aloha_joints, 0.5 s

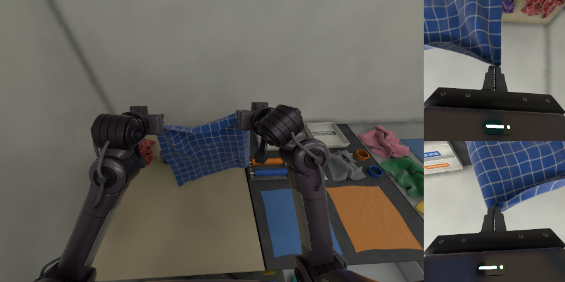R joints 14 4 -12 128 -30 -86 42, 552 -109 1185, 81 12 -58, -9 99 7, 2. L joints 10 18 -19 134 20 -87 6, 537 181 1185, 82 0 -58, -1 100 0, 2. Torso joints 839. Base. Head 0 49. Camera 133 0 1547, 66 0 -75, 0 -100 0
[0.180, 0.313, -0.325, 2.340, 0.343, -1.512, 0.112, 0.02, 0.241, 0.074, -0.203, 2.241, -0.531, -1.493, 0.738, 0.02, 0.839, 0.000, 0.000, 0.000, 0.001, 0.849]

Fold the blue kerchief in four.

[0.159, 0.317, -0.328, 2.338, 0.344, -1.488, 0.115, 0.03, 0.231, 0.102, -0.209, 2.238, -0.541, -1.468, 0.770, 0.03, 0.857, 0.000, 0.000, 0.000, 0.001, 0.849]
